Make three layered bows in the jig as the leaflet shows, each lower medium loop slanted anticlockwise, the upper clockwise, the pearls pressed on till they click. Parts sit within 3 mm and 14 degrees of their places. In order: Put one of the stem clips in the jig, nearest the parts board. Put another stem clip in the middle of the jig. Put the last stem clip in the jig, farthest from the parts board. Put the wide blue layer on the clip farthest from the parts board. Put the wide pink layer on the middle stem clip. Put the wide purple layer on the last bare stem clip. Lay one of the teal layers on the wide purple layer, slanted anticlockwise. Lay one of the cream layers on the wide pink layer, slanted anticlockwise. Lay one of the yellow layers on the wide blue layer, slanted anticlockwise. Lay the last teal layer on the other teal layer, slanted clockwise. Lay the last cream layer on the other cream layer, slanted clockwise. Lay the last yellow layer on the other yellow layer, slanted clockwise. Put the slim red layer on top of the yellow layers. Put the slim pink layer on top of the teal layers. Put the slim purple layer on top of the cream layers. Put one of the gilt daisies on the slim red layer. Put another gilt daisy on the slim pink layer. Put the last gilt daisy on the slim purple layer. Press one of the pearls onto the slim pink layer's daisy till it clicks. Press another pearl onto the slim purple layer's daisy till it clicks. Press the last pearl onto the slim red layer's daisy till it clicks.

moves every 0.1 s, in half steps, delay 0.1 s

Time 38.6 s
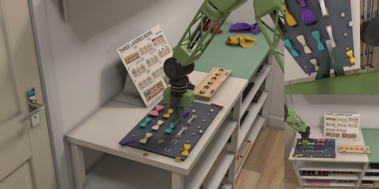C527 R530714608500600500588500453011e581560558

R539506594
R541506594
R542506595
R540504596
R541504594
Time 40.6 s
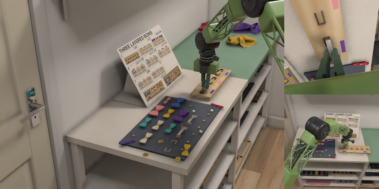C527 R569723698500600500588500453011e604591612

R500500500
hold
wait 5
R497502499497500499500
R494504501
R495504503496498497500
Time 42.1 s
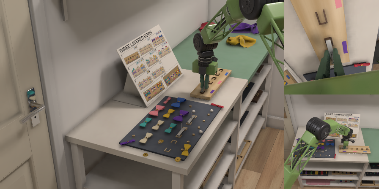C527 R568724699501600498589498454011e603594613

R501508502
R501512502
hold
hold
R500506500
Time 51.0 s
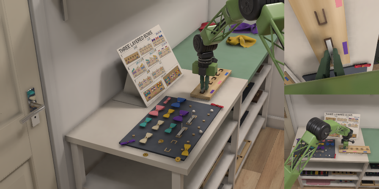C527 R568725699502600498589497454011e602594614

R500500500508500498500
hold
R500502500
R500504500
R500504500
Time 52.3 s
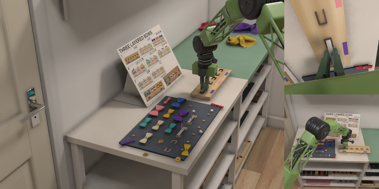C527 R568726699503600502589498454011e602593613

hold
hold
hold
R500482500
R499464498
R499444498
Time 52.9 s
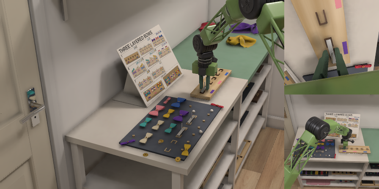C527 R568723699503600501589498454020e602593612

R495436494
R485446467
R474468437
R467484418
R464494408498500501500
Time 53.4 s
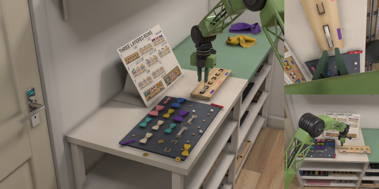C527 R564711689503600502589498454020e602583603

R463500405
R463502405
R462502403
R462502403499500503500
R463502405
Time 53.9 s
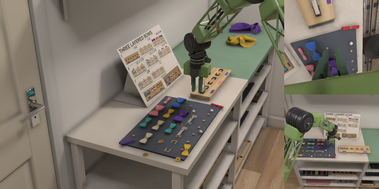C527 R554711663502600501589499454020e596572588

R463502405498502501500
R462504403
R463502405498500501500
R463502405
R461504406498500501500
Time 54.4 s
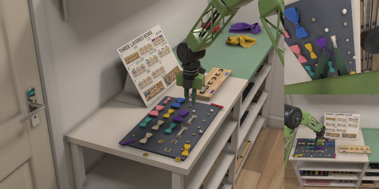C527 R543712636501600501588500453020e591565574

R463506409
R469510417498500501500
R474512432
R480512447
R485514467
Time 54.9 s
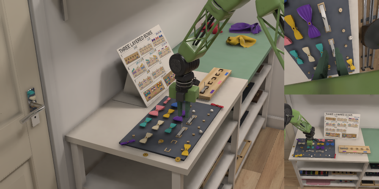C527 R535714614500600500588500453020e584561562

R493514481498502501500
hold
hold
hold
R500500500
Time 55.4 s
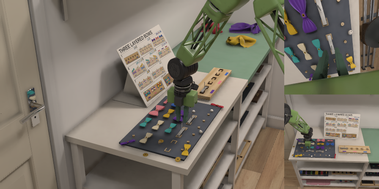C527 R533716610500600500588500453020e582561560

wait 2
R500516500500498500500
R500532500
R498538501
R500536500501498502500
R500540500
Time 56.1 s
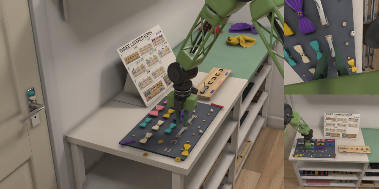C527 R533722610500600500588500453020e579564563

R502540499
R500528500
R500514500
hold
hold
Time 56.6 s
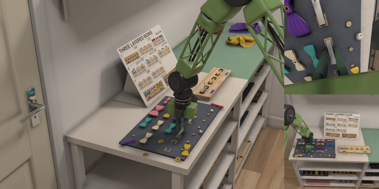C527 R533730610499600500589501454020e576568567

hold
R500500500500500500480
hold
hold
hold
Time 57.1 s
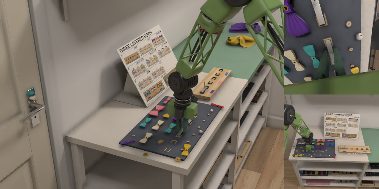C527 R533730610499600500589501454011e576568567

hold
hold
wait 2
R500488500
R501470502
R504446507
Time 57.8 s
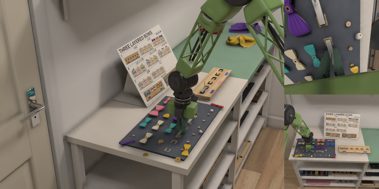C527 R533728610499600500589501454011e576568566

R507428519
R517426538
R526434559
R533454578
R536472587
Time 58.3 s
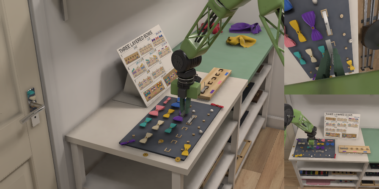C527 R538710620499600500589501454011e587560563

R538490593
R539498594
R539502594
R539504594
R541504594
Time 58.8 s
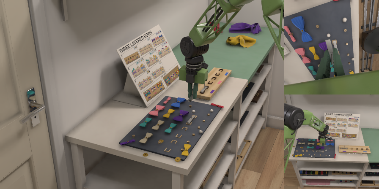C527 R548708646499600499589500454011e594564575

R540504592
R538504593
R539502594
R539504594
R538506593
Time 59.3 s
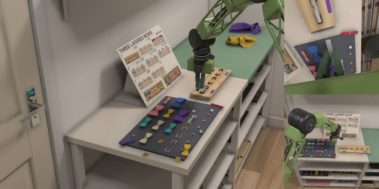C527 R559709672499600500589501454011e600573590

R540504592
R541504594
R539504594
R538506593
R538508593
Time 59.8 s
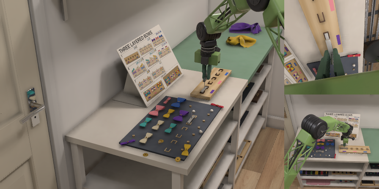C527 R570710699499600499589501454011e606584606

R540514592
R536526583
R530532572
R520538553
R515542533
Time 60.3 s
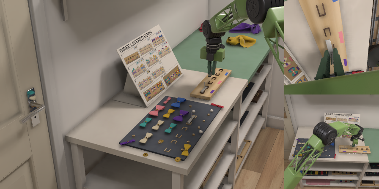C527 R580716721499600499589500454011e611600621

R506534517
R501524506
R500510500
hold
hold
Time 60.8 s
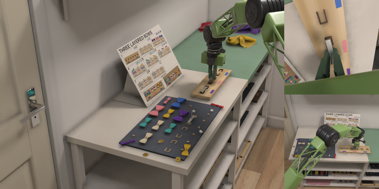C527 R581723724499600500589501454011e611606626

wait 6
R500506500501500497500
R500510500502500495500
R500510500
R503506501
R503506501
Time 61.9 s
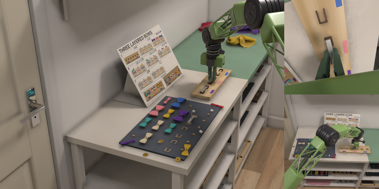C527 R581725724502600501589499454011e610607626

R500508500
R500506500
R500506500
hold
hold
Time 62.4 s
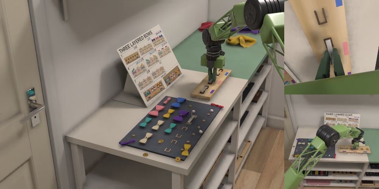C527 R582726724501600501589499454011e610608627

R500502500500500500510
R500502500500500500509
hold
hold
hold
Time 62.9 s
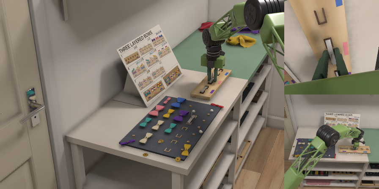C527 R582726724501600501589499454019e611608627

hold
R500484500
R499462498
R499440498
R497434495
R486446469
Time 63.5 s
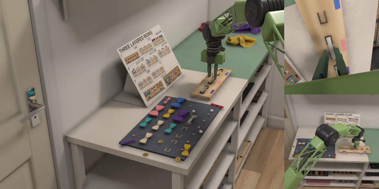C527 R581719724501600501589499454020e611604624

R474466437
R466486416
R463494406
R462498403
R462500403498502501500
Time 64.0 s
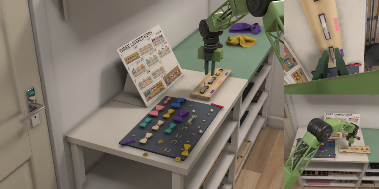C527 R574711707501600501589499454020e608590612

R462502403
R462502403
R462502403
R462504403498500501500
R462502403
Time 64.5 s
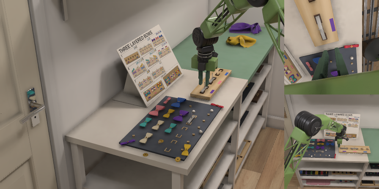C527 R564711679501600501589500453020e602577596

R462502403
R462504403
R461504406
R463506409498500501500
R466508416
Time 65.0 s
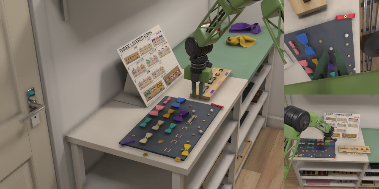C527 R553712652501600501588500453020e596568582

R473510430
R479514446
R487516466498502501500
R493512481
R496508493
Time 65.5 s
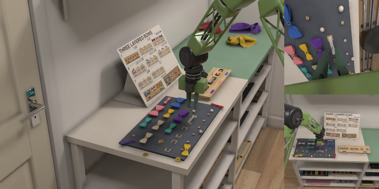C527 R546716635500600500588500453020e591565574

hold
hold
hold
hold
R500516500500498500500
R500532500
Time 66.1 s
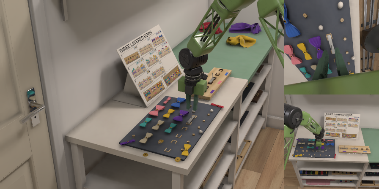C527 R546717634500600500588500453020e590565574

R501538502
R501536502501498502500
R500538500
R500540500
R500528500
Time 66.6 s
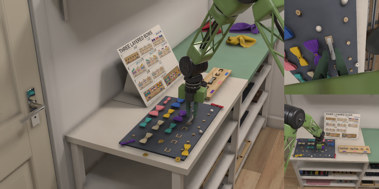C527 R546726634499600500589501454020e587570579

R500514500
hold
hold
hold
R500500500500500500480
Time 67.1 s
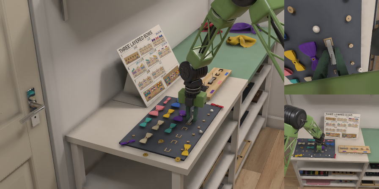C527 R546730634499600500589501454020e585572581

hold
hold
hold
hold
hold
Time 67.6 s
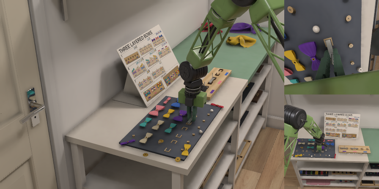C527 R546730634499600500589501454011e585572581

R500488500
R503474505
R519470528
R536474553
R548482572
